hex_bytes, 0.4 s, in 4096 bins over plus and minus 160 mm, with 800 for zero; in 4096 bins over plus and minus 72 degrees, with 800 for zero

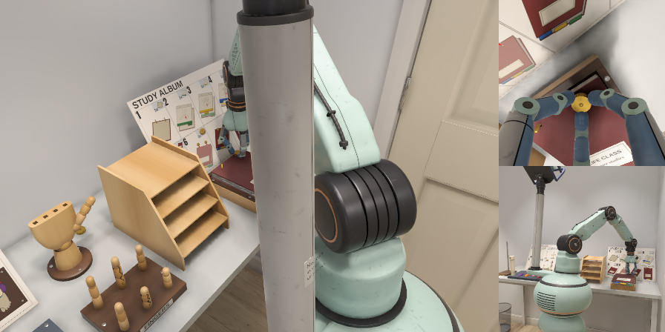R -25 651 980, 0 100 0, 98 0 -19, 21, tips 0 -19 147, 15 9 146, -16 9 147. Base. Camera 1482, 1 59 81, 100 -1 0

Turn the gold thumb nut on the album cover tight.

8017F88018017FDA09F50800800800800800800800800800800800800
